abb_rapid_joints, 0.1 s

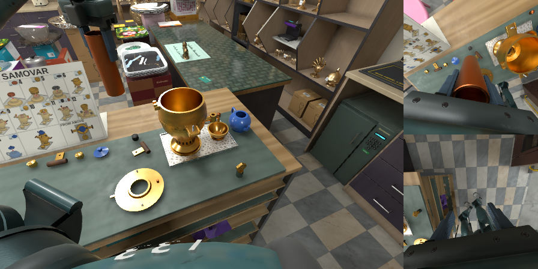R joints 135 70 -113 124 113 -98 88, 335 -288 311, -1 0 -100, -57 -82 0, 72. L joints 109 65 -84 76 92 -115 16, 460 468 356, 0 1 -100, 7 -100 -1, 51. Torso joints 482. Base. Head 23 44. Camera 105 33 544, 66 28 -70, 39 -92 0
T_ROB_R: MoveAbsJ [135.0,69.8,-113.0,124.2,113.5,-98.2,87.5], vmax, fine, tool0;
T_ROB_R: g_MoveTo 71.8;
T_ROB_L: MoveAbsJ [109.3,65.1,-84.0,76.2,91.8,-114.9,15.7], vmax, fine, tool0;
T_ROB_L: g_MoveTo 51.0;
Set_torso [481.8];
Set_base [0.0,0.0,0.0];
Set_head [23.2,44.0];

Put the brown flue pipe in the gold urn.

T_ROB_R: MoveAbsJ [135.1,69.8,-112.9,124.2,113.5,-98.3,87.5], vmax, fine, tool0;
T_ROB_L: MoveAbsJ [112.5,59.9,-89.0,77.2,96.1,-112.5,13.6], vmax, fine, tool0;
T_ROB_L: g_MoveTo 41.1;
Set_base [0.0,0.1,0.0];
